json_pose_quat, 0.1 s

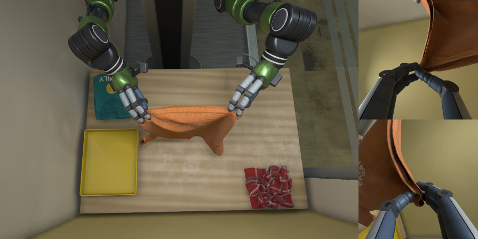R 506 -66 465, 85 46 -25, 41 -29 87, 0, tips 0 -7 146, 12 3 147, -12 5 148. L 511 180 533, 77 -62 -17, 6 33 -94, 0, tips 0 3 141, 12 -7 145, -12 -4 144. Base. Camera 662 23 1093, -22 2 -97, 2 100 1
{"right": {"position": [0.506, -0.066, 0.465], "rotation": [0.184, 0.551, 0.569, 0.583], "gripper": 0.000, "thumb": [0.000, -0.007, 0.146], "index": [0.012, 0.003, 0.147], "middle": [-0.012, 0.005, 0.148]}, "left": {"position": [0.511, 0.180, 0.533], "rotation": [0.363, -0.221, 0.731, -0.534], "gripper": 0.000, "thumb": [0.000, 0.003, 0.141], "index": [0.012, -0.007, 0.145], "middle": [-0.012, -0.004, 0.144]}, "base": [0.000, 0.000, 0.000]}

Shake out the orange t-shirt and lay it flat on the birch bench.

{"right": {"position": [0.508, -0.070, 0.476], "rotation": [0.220, 0.542, 0.578, 0.569], "thumb": [0.000, 0.018, 0.131], "index": [0.012, -0.017, 0.136], "middle": [-0.012, -0.016, 0.136]}, "left": {"position": [0.513, 0.180, 0.532], "rotation": [0.360, -0.270, 0.722, -0.525], "thumb": [0.000, -0.009, 0.135], "index": [0.012, 0.007, 0.138], "middle": [-0.012, 0.006, 0.139]}}
